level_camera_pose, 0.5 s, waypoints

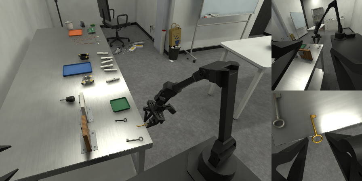R 66 693 595, -39 91 -12, -27 1 96, 40. L -335 424 236, 79 10 61, 53 39 -75, 66. Camera 1504, 0 62 79, 100 -1 0
R516673399461591488473501596040 L416606309579510561553539425066

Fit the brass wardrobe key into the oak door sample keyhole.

R518673399423557473472507596039
